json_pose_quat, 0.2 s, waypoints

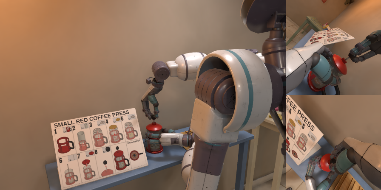R 636 240 208, -31 -16 -94, 82 45 -35, 19, tips 22 39 153, 33 78 154, 9 78 154. L 623 236 107, 93 34 -13, 35 -94 1, 81, tips 22 -8 153, 30 -107 155, 6 -112 154. Base. Camera -525 583 699, 93 -23 -29, -25 -97 -3
{"right": {"position": [0.636, 0.240, 0.208], "rotation": [0.093, -0.502, -0.847, 0.149], "gripper": 0.019, "thumb": [0.022, 0.039, 0.153], "index": [0.033, 0.078, 0.154], "middle": [0.009, 0.078, 0.154]}, "left": {"position": [0.623, 0.236, 0.107], "rotation": [0.114, -0.739, -0.135, -0.651], "gripper": 0.081, "thumb": [0.022, -0.008, 0.153], "index": [0.030, -0.107, 0.155], "middle": [0.006, -0.112, 0.154]}, "base": [0.000, 0.000, 0.000]}

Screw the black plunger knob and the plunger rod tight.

{"right": {"position": [0.637, 0.239, 0.205], "rotation": [0.120, -0.677, -0.715, 0.122], "gripper": 0.004, "thumb": [0.024, 0.063, 0.145], "index": [0.032, 0.066, 0.150], "middle": [0.009, 0.067, 0.149]}, "left": {"rotation": [0.114, -0.739, -0.136, -0.651], "gripper": 0.066, "thumb": [0.024, -0.028, 0.152], "index": [0.030, -0.093, 0.154], "middle": [0.005, -0.107, 0.154]}}
